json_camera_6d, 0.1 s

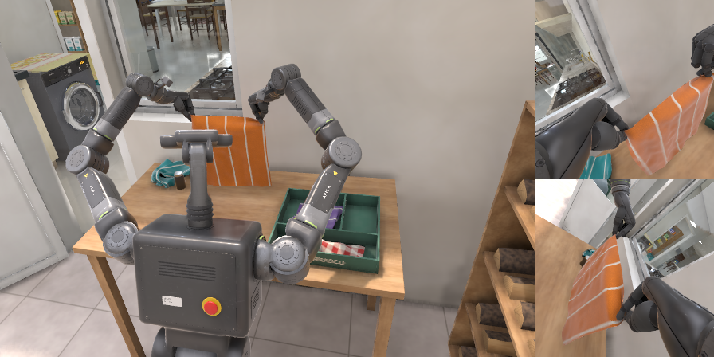R -28 -205 1300, 4 72 70, -77 -42 47, 0, tips 8 52 119, 19 37 119, 7 45 63, -10 43 56, -22 42 51. L -277 -220 1354, 43 78 45, -44 61 -66, 0, tips 7 -49 122, 18 -47 124, 7 -46 64, -10 -43 56, -22 -42 51. Base. Camera 1605, -6 -84 -53
{"right": {"position": [-0.028, -0.205, 1.300], "rotation": [-0.634, 0.555, -0.538, -0.773, -0.422, 0.474], "gripper": 0.000, "thumb": [0.008, 0.052, 0.119], "index": [0.019, 0.037, 0.119], "middle": [0.007, 0.045, 0.063], "ring": [-0.010, 0.043, 0.056], "little": [-0.022, 0.042, 0.051]}, "left": {"position": [-0.277, -0.220, 1.354], "rotation": [0.792, -0.085, -0.605, -0.437, 0.614, -0.658], "gripper": 0.000, "thumb": [0.007, -0.049, 0.122], "index": [0.018, -0.047, 0.124], "middle": [0.007, -0.046, 0.064], "ring": [-0.010, -0.043, 0.056], "little": [-0.022, -0.042, 0.051]}, "base": [0.000, 0.000, 0.000]}

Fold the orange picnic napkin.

{"right": {"position": [-0.028, -0.205, 1.300], "rotation": [-0.634, 0.555, -0.539, -0.773, -0.422, 0.474], "gripper": 0.000, "thumb": [0.017, 0.058, 0.117], "index": [0.020, 0.035, 0.117], "middle": [0.006, 0.045, 0.063], "ring": [-0.010, 0.043, 0.055], "little": [-0.021, 0.042, 0.051]}, "left": {"position": [-0.277, -0.220, 1.354], "rotation": [0.792, -0.085, -0.605, -0.437, 0.614, -0.657], "gripper": 0.000, "thumb": [0.016, -0.060, 0.119], "index": [0.020, -0.035, 0.119], "middle": [0.006, -0.045, 0.063], "ring": [-0.010, -0.043, 0.056], "little": [-0.021, -0.042, 0.051]}, "base": [0.000, 0.000, 0.000]}
